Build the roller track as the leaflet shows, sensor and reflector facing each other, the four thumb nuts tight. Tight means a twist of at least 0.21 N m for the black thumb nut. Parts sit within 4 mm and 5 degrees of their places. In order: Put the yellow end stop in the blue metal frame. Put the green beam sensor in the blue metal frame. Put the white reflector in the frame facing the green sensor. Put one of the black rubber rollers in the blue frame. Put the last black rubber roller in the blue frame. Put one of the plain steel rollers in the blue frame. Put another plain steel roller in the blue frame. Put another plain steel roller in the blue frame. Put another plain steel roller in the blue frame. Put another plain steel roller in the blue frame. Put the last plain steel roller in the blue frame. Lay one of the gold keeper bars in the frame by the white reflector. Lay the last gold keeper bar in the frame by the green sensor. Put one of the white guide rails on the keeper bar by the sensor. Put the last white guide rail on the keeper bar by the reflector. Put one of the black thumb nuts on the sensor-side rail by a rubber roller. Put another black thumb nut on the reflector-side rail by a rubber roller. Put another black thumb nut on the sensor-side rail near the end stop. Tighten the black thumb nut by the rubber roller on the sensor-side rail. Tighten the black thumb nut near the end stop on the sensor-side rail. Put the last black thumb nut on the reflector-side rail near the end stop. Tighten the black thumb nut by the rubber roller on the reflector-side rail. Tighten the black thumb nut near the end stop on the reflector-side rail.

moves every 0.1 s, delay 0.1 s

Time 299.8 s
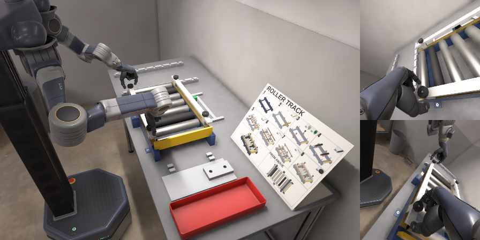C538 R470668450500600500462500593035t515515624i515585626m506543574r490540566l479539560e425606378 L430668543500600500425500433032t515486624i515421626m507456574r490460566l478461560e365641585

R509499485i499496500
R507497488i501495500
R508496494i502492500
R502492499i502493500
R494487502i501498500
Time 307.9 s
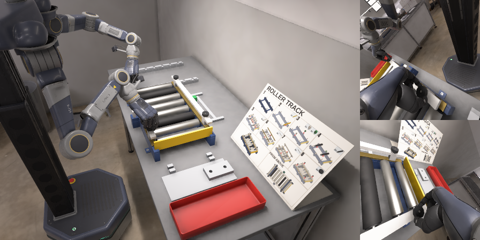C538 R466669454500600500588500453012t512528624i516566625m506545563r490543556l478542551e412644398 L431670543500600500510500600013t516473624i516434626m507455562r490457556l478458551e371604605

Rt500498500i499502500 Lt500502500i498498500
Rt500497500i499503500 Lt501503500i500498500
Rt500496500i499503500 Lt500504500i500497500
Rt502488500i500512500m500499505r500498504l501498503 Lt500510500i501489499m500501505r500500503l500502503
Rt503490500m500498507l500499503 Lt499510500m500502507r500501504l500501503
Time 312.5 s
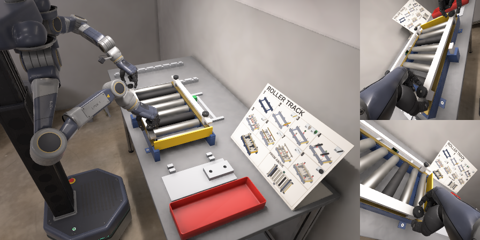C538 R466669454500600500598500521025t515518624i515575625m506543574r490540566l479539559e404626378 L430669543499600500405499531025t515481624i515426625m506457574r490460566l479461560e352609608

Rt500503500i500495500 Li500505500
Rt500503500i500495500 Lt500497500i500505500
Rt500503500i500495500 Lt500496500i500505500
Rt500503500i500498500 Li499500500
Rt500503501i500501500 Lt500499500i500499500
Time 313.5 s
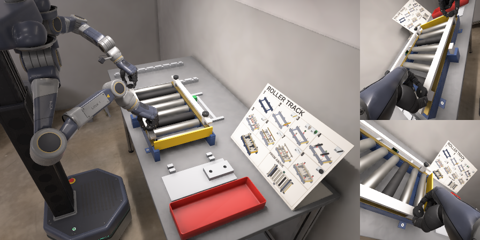C538 R466669454500600500598500521015t515526625i515569626m506543574r490540566l479539559e404626378 L431669543499600500405500531013t516474624i515433625m507457572r490460563l479461557e352609608

Rt503534487i505467487l501501497 Lt502468487i506533485m500500497r500500497
Rm500500497r500500497 Lt502471489i506531487m500500497r500500497l500500498
Ri504469487m500500497r500500497l500500498 Lt501476492i504526490m500500497r500499497l500500498
Rt504533486m500500497l500500498 Lt501478493i504525491m500500497l500500498
Rm500500497r500500497l500500498 Lt502476492i505526490m500500497r500499498l500499498
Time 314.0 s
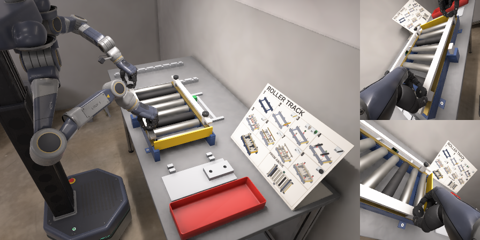C538 R466669454500600500598500520012t515528624i517566625m506543570r491540562l479540556e404626378 L430669542499600500405500531013t515473624i515434625m507456567r491460559l479460553e352609608

R499499500500501500500 L499500501500501500500t502473490i505529488m500500497
R499499500500508500500m500500497r500500497l500501498 L499500500500508500500t501474491i503528489m500499498r499499499
R499499500500516500500 L498500499500516500500t501473490i501529488l500499499
R499499500500519500500 L498500499500519500500t504470489i496529487m500499499r499499499
R499499500500519500500t508532486m500501498r499501499l500501498 L499500499500520500500t507468488i495529486r500498499
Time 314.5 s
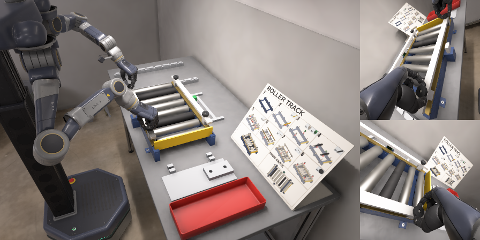C538 R466669454500600500600500505011t512529624i517567625m507543565r491540558l479541553e405632383 L430670542499600500411499546011t513472624i523437625m507456563r490459557l478458551e354601610

R499499499499520500500 L500499502500519500500i501530486
R499499499499520500500 L501499505500519500500t509468487
R499499499499520500500t513532487m500501499r500501499e512514520 L501500504500519499500
R499499498499519500500 L501499503500518499500
R499499498499512501500t517532486r500502499 L500499502500511499500t501469487
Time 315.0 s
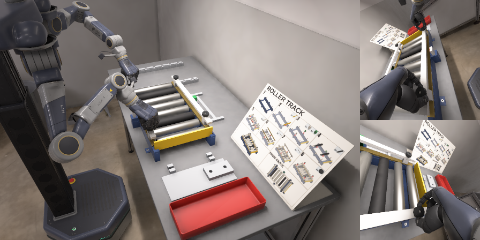C538 R466670454500600500596500473011t507529623i519566625m507545563r490541557l478541551e409639392 L430670542499600500431499572012t519472624i516436625m507455562r490457556l478458550e359592611

R498499498500505501500
R498499498500502500500t518533486i502469486 Lt497470488
hold
Rt518533486
L500499501500501500500
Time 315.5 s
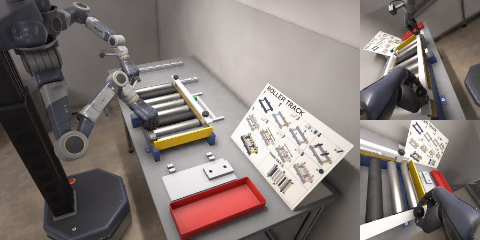C538 R466670454500600500593500464012t509529624i517566625m506545563r490543556l478542551e410641395 L430670542500600500438500579011t521472624i516436625m507455562r490457556l478458550e359594610

Rt519534485i504470487 L500499502501508500500t496470488
L500499502501515500500
L500499502500519500500e507511497
L500499502500520500500t494470488i506531486
L500499501500520499500
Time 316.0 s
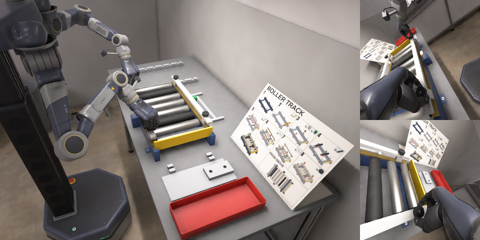C538 R466670454500600500593500464013t511528624i516567625m506545563r490543556l478542551e410641395 L430670542499600500457500590011t523472624i515436625m507455562r490457556l478458550e362598609

Rt518534485 L500499501500520499500
L500499501500520500500t491470488e516505495
L500499501500519500500
L500499501501512500500
L500499501501505500500t489470488i506532485
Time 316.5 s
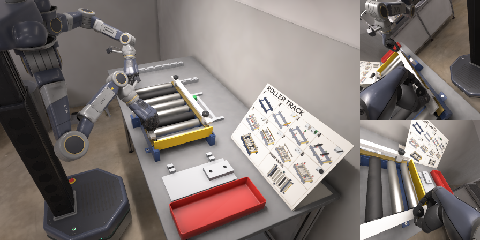C538 R466670454500600500593500464013t512528624i516567625m506545563r490543556l478542551e410642395 L430670542500600500487500599011t524471624i515436625m507455562r490457556l478458550e367600608

hold
Lt488470488
Rt514526490i503476491 L500499501500501499500t496478492i505525490
Rt505509498i500492498 Lt496492498i502509498
R499498499t500499500i499501500 L500498501t500501500i499499500
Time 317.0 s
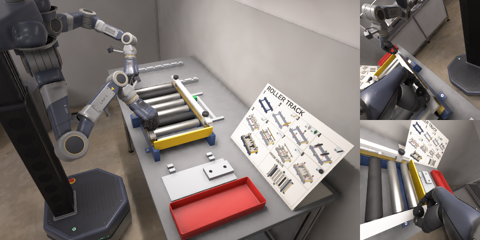C538 R466669454500600500593500464013t513528624i518567625m506545563r490543556l478542551e410642395 L430669542500600500491500600011t525472624i519435626m507455562r490457556l478458550e367601607

Rt500498500i499502500 Lt498502500i498498500
Rt501497500i500503500 Lt498503500i498498500
Rt501497500i500503500 Lt498504500i499497499
Rt502487500i499512500m500499505r500498504l500499504 Lt495512500i499489499m500501505r500502504l500502504
Rt502489500i499510500m500498507r500499504l500499503 Lt494511501i500489500m500501506l500501503
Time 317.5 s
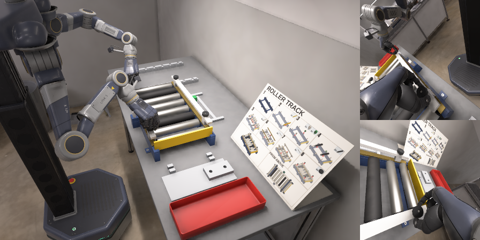C538 R466669454500600500593500463019t512524624i517571626m506545563r490543556l478542551e411642395 L431669543500600500491500600017t524475624i515431626m507455562r490457556l478458550e368601607

Rt502493500i499505500m500498507r500498507l501498505 Lt494507500i500493500m499500507r500502506l501502505
Ri499500500m500500506l500500503 Lt495502500m499500506r500500504l500501503
R499497500m500500504r500499505l500500503 L499498499m500500505r500500504
R499485499500499500500m500501503r500500502l500500502 L498488499r500500502l500500502
R500474498500498500500r500500502 L498478501500499500500m500500502r500500502
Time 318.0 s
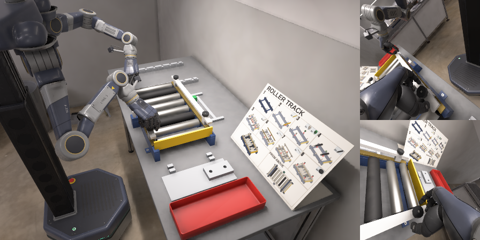C538 R466669454500600500593500463032t515514624i515580626m506543572r490540564l478540557e411642395 L431669543500600500492500600032t516486624i515421625m506456572r490459563l478461556e368601607

R503476494500492500500l500500501e507489491 L498476506500494500500r500500502l501500502e492485505
R507484491500485500500l500500501e497484481 L497481510500489500500e485485506
R509489488500482500500 L497487513500485500500r500501501l500500502e481488506
R509492487500482500500 L497491514500484500500l500500501
R509493487500482500500 L496493515500484500500
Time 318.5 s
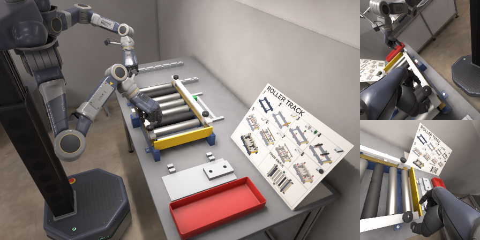C538 R469659450499600500598501481033t515514624i515579626m506544574r490540566l478540559e411636389 L430659547500600501477499597032t515486624i515421625m506456574r490459566l479461559e361594610

R509493488500482500500l501499501 L496493515500485500500
R509493488501482500500 L497493515500485500500
R509493488501482499500 L497493515500484500500
R509494488500482499500e490484486 L496493515500484500500e481488502
R509494488500482500500e494483487 L496493514500484500500e482486501
